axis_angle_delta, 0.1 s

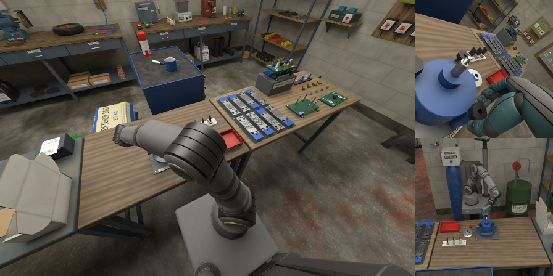R 418 133 132, 1 1 -100, 25 -97 -1, 32, tips 13 17 105, 20 61 105, 6 61 105. Base. Camera 7 126 659, 56 -28 -78, -45 -89 0

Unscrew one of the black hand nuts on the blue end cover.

position: -0.1 0.1 0.0; rotation: -0.02 0.01 -1.00 21.0; gripper: 2.5; thumb: 0.0 0.4 0.0; index: 0.0 -0.5 0.0; middle: 0.0 -0.5 0.0
base: 0.0 0.0 0.0
